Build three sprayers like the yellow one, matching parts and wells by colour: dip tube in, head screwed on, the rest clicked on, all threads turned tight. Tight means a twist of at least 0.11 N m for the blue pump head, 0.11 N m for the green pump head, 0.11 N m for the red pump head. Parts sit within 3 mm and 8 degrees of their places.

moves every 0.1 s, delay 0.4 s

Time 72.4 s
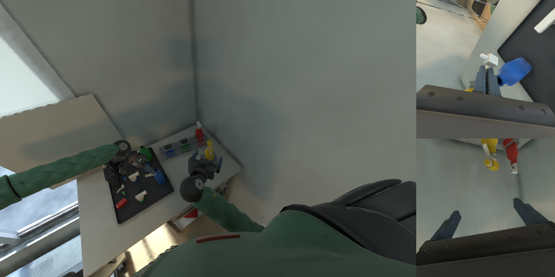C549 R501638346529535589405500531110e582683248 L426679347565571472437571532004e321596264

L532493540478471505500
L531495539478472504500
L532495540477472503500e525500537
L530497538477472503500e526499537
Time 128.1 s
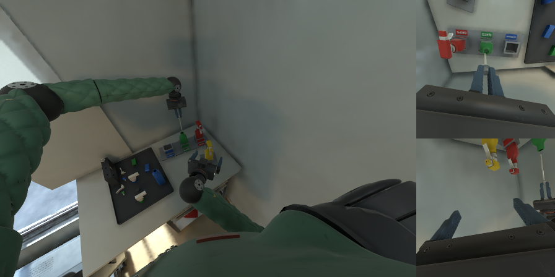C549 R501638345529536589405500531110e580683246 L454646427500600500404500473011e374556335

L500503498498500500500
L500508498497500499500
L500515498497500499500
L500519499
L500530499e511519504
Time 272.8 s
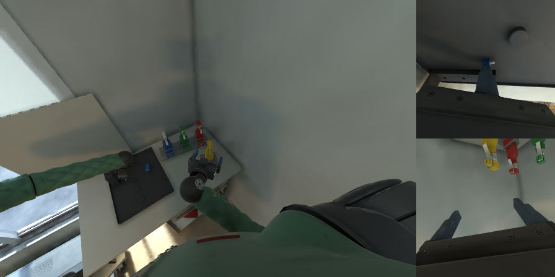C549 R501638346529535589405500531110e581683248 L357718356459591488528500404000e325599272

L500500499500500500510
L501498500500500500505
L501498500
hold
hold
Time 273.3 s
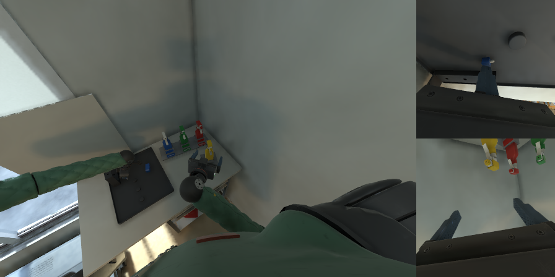C549 R501638346529536589405500531110e581683248 L359718357459590488528500404000e326599273

L503494500501494499519
L504490500501488498526
L505491500502484497500
L506495501502483497533
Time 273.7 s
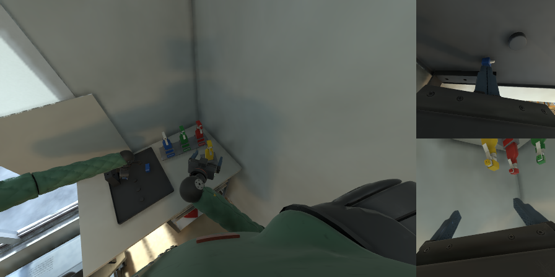C549 R501638346529535589405500531110e581683248 L359718357459590488528500404000e326599273

L507498500502482497500
L507498501502482497538e504505504
L506498501502483497500
L505497501501486498500
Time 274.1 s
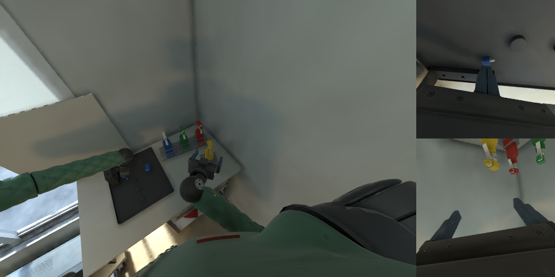C549 R501638346529535589405500531110e582683248 L360715358463592484540500408000e326600272

L503498499500492499500
L502498500
hold
hold
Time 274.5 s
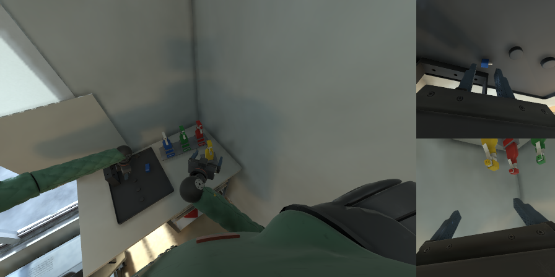C549 R501638346529535589405500531110e582683248 L362715358472594479562501422038e327601272

L500505497
L498511496
L497514495
L497512496501500500500
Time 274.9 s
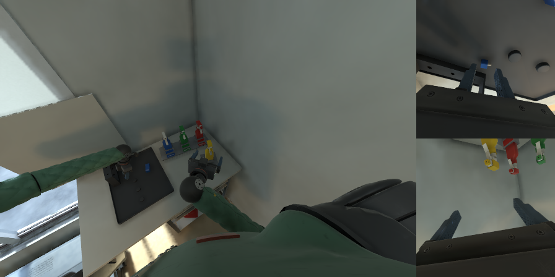C549 R501638346529535589405500531110e582683248 L363715358475594477567500426038e327602272

L499507497
hold
hold
L502498499500500500497
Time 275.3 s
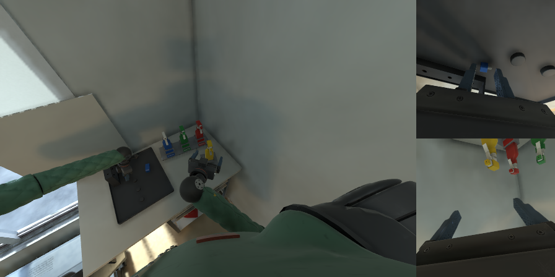C549 R501638346529535589405500531110e581683248 L361720357475594477567500426038e328604272

L501498499500500500496
hold
L501498500500500500497
hold
L501498499500500500497
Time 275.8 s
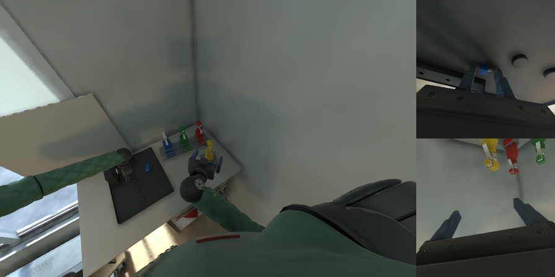C549 R501638346529535589405500531110e582683248 L361721357475594477567500426038e328605271

L501498499
L501498499500500501497
hold
L501498499500500500497
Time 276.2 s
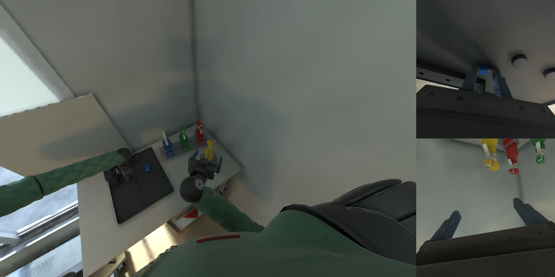C549 R501638346529535589405500531110e582683248 L361721357475594477567500426031e328605271

hold
hold
hold
hold
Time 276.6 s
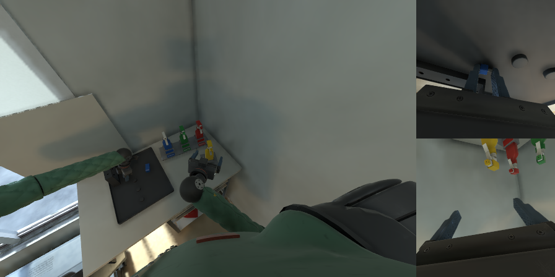C549 R501638346529535589405500531110e582683248 L361721357474594477567500426025e328605271

hold
L506496506
L512494513e509501516
L516494518
L515497517
L512501513
L508502508
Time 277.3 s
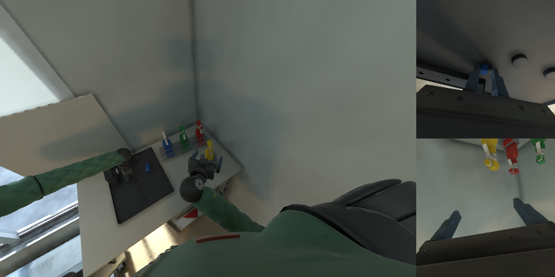C549 R501638346529535589405500531110e582683248 L362721357475594477567500426024e328605272

L504501503
hold
L501499499
hold
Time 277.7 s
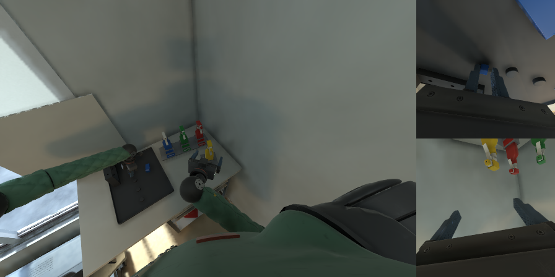C549 R501638346529536589405500531110e581683247 L367721364475594477567500426024e332606278

L501498500500500500513
L501498500
hold
hold
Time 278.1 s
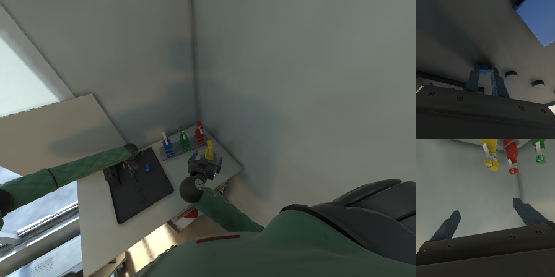C549 R501638345529535589405500531110e582683248 L368722365475594477567500426024e333607279

L501496499500501500500
L504487502500504499500
L506479504499509497500
L505480504499518493500e495488502
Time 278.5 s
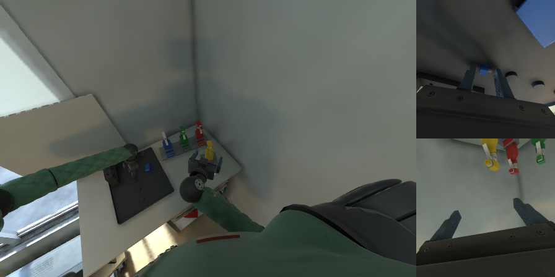C549 R501638345529535589405500531110e582683248 L368722365475594477567500426037e333607279

L503487502498527490500e493488499
L500491501498531489500e493490496
L500493500498532489494e494493495
L499493500499532489500e494492494
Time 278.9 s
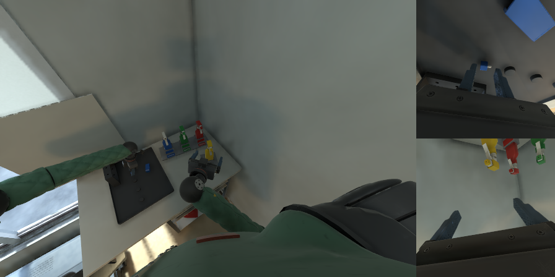C549 R501638345529535589405500531110e582683248 L369717366476595478561497421037e332605279

L500493501500532490500e494492494
L499492500501532491500e493492493
L500493500502532491500e494493494
L499493500502533492500
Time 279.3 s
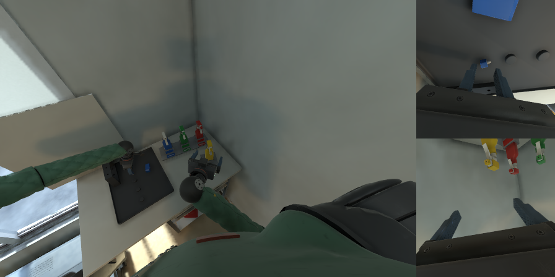C549 R501638345529535589405500531110e581683248 L369714367483597485520489403031e328600276

L499493500502531493500
L499494500502530494500
L498494500503528494500
L499496500503524495500e496495496
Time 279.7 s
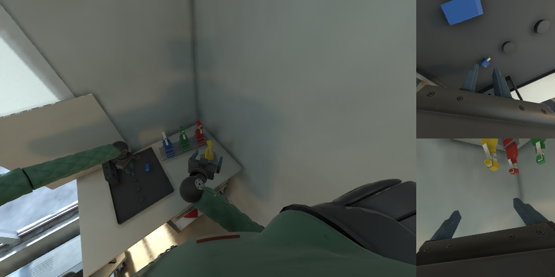C549 R501638346529535589405500531110e582683248 L368711367491599492473490404031e325596273

L500498499503519497500
L500498499502512498500
hold
hold
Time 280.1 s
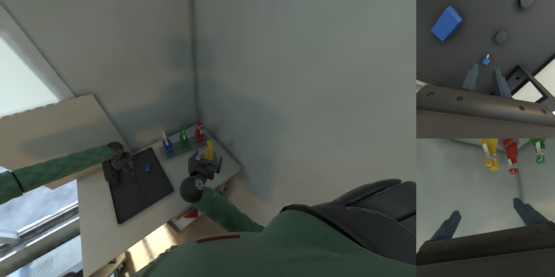C549 R501638346529535589405500531110e582683248 L368710368498600498436497423031e322594269

hold
L502508500500499501500
L502518500499498501500
L502523499
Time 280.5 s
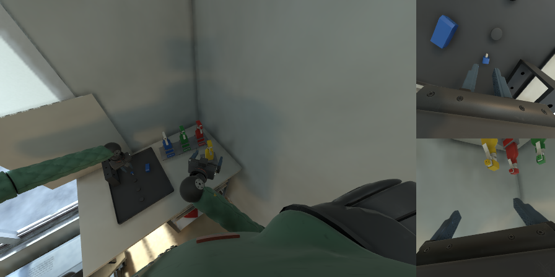C549 R501637346529535589405500531110e582683248 L367709368500600501426501433031e321592267

L501520500500499500500
L501517500
L501514499
hold
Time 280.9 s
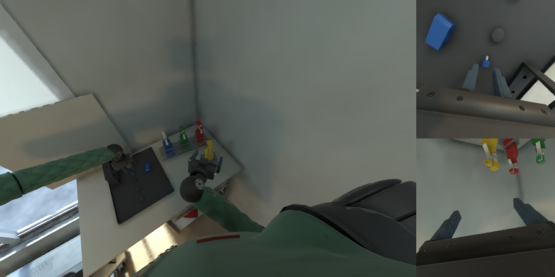C549 R501637346529535589405500531110e582683248 L367714368500600500427500432031e322594269

L502501499
hold
L502499499500500500479
hold
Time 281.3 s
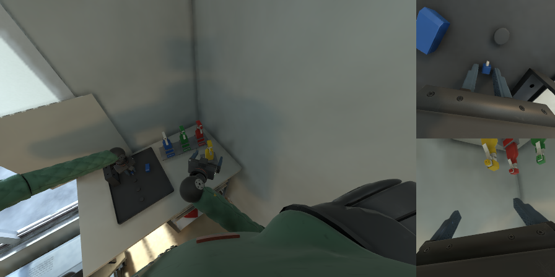C549 R501637346529535589405500531110e582683248 L367722368500600500427500431031e324599270

hold
hold
hold
L501498500500500500494
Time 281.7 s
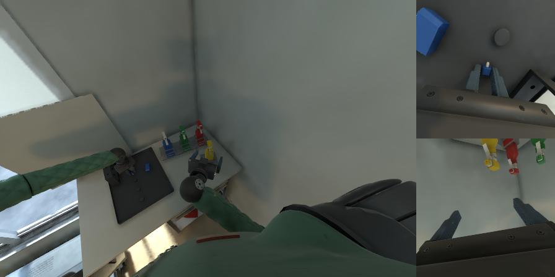C549 R501637346529535589405500531110e582683248 L368722368500600500427500431016e325599270

L501498500500500500504
hold
L501498499
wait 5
L500498499e502499505
hold
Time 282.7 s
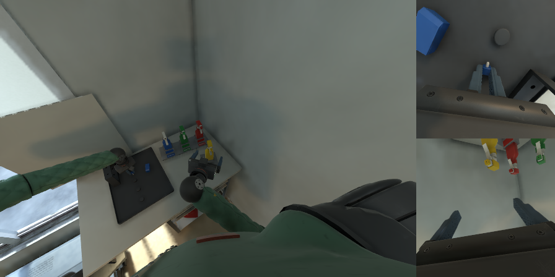C549 R501637346529535589405500531110e582683248 L367722368500600500427500431015e325599270

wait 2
L503485500500507500500
L507473502500515500500
L512469504500525500500
L517474505500532500500e501488512
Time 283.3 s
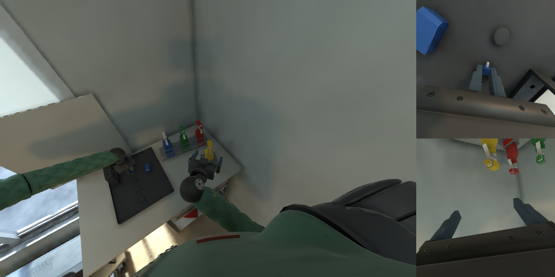C549 R501638346529535589405500531110e582683248 L367722368500600500427500431015e325598270

L520476507500534500500e503488516
L523477508500536500500e504489517
L523479508500535500500e505492516
L523479508500535500500e506492518
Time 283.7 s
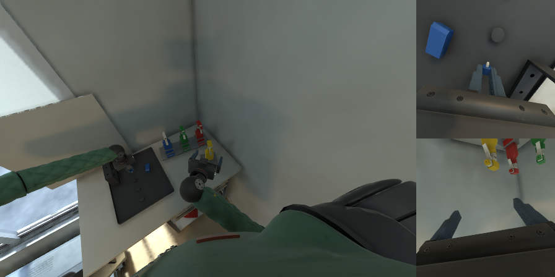C549 R501638346529535589405500531110e582683248 L370714369500600500415500447015e323595270

L524478509500536500500e506491518
L523480509500535500500e507492518
L524481508500536500500e508492519
L524481509500535500500
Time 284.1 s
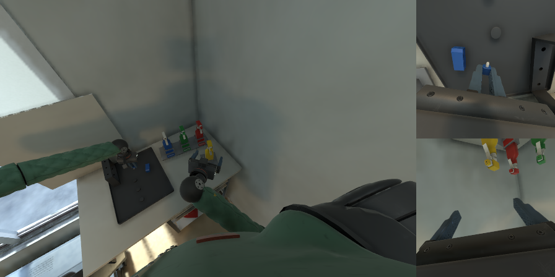C549 R501638346529535589405500531110e582683248 L378706371500600500400500493015e323589275

L525481509500535500500
L524481509500535500500
L525482509500535500500e510491521
L525482509500535500500e511490522
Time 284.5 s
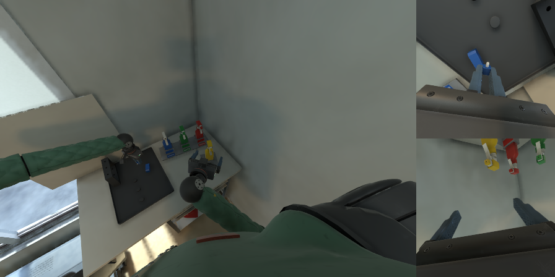C549 R501638345529535589405500531110e582683248 L387698375500600500409500542015e325585281

L525482510500535500500e511490521
L526482509500535500500e512492521
L525483509500535500500e513493521
L526483510500536500500e513494520
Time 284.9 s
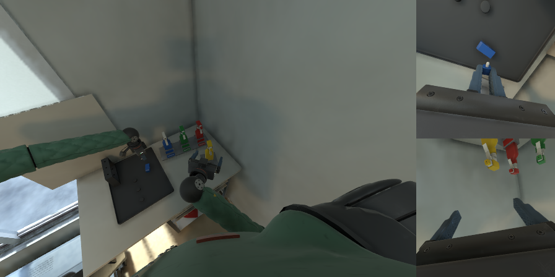C549 R501638345529535589405500531110e581683248 L397691379501600500441500581015e328581288

L525483510501535500500e514493521
L526484510501536500500e515492522
L526484511500535500500
L526484511500535500500
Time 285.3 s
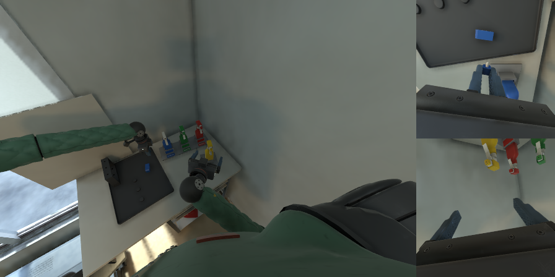C549 R501638345529535589405500531110e581683247 L407685383501600500487501599015e332577295

L527486511500535500500
L526487512501535500500e518495521
L525489512500533500500e519493522
L522491511500530500500
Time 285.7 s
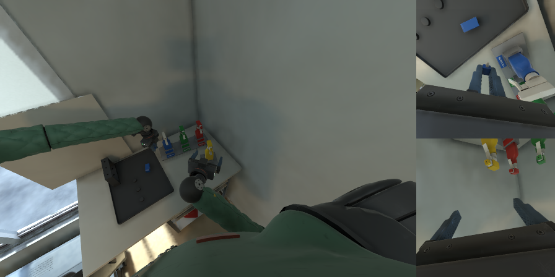C549 R501638345529535589405500531110e581683247 L416678387501600500536500593015e337573303

L517497510500526500500
L512500510501521500500
L506502506501512500500
hold
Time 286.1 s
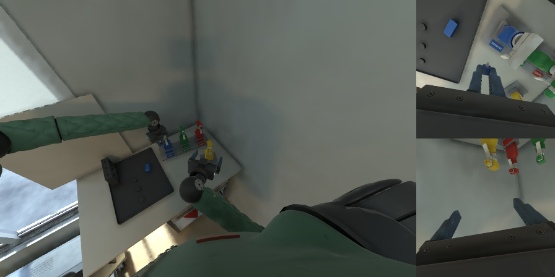C549 R501638345529535589405500531110e581683247 L426674392501600500576500565015e343570310

L501499499
L501498498500500500500
hold
L502499501500499500500
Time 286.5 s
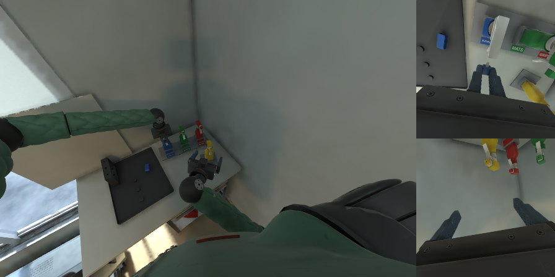C549 R501637345529536589405500531110e581683247 L431674396501600500592499540015e348569314

L503499504501497501500
L502499504
L500498504
L498498504
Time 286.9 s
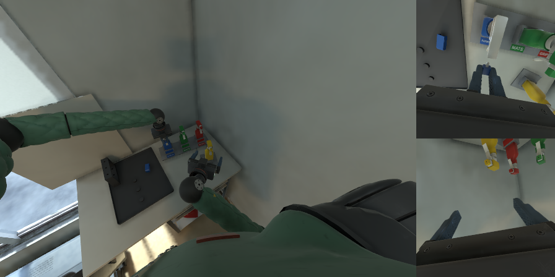C549 R501637345529535589405500531110e581683247 L431674396501600500592499539015e348570315

L498497504
L498497505499500499500
L498496507497500499500
L497497508
